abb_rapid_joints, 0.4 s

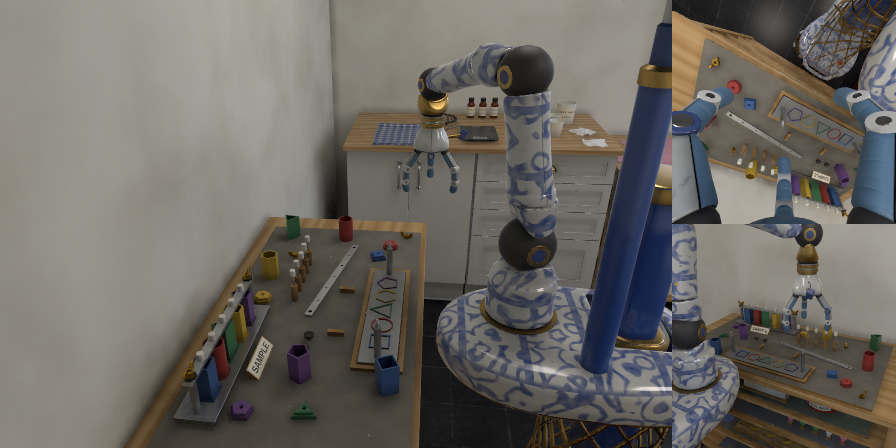R joints -17 4 -75 109 4 71 -149, 262 -294 1157, -1 1 -100, 0 100 1, 117, tips 0 -67 147, 57 33 147, -57 33 147. Torso joints 589. Base. Camera 253 993 1681, 18 -88 -45, -98 -18 -4
MoveAbsJ [-16.8,3.7,-74.9,109.0,3.8,70.6,-149.4], vmax, fine, tool0;
g_MoveTo 116.7;
Set_thumb [0.0,-67.1,146.5];
Set_index [57.0,33.2,146.8];
Set_middle [-57.0,33.2,146.8];
Set_torso [589.4];
Set_base [0.0,0.0,0.0];

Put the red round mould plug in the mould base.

MoveAbsJ [9.2,24.5,-56.5,103.8,22.4,63.7,-163.6], vmax, fine, tool0;
g_MoveTo 87.7;
Set_thumb [0.0,-56.3,146.8];
Set_index [41.5,23.8,146.9];
Set_middle [-41.5,23.8,146.9];
Set_base [0.0,0.1,0.0];
